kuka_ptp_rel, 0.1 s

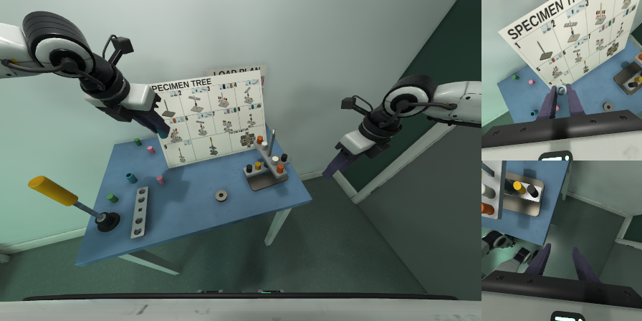R joints 115 60 -123 109 -83 71 19, 450 -299 900, 8 5 -100, 44 -90 0, 56. L joints 120 54 -114 112 -93 68 49, 528 238 1004, 42 -6 -90, -15 -99 0, 24. Torso joints 343. Base. Head 0 50. Camera 147 0 1308, 64 0 -76, 0 -100 0

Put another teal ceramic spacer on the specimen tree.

R: PTP_REL {A1 0.32, A2 -0.01, A3 -0.72, A4 0.03, A5 0.01, A6 -0.47, A7 -0.10}
L: PTP_REL {A1 0.49, A2 -3.98, A3 1.10, A4 0.50, A5 0.64, A6 0.92, A7 4.66}
L: GRIP(14.8)
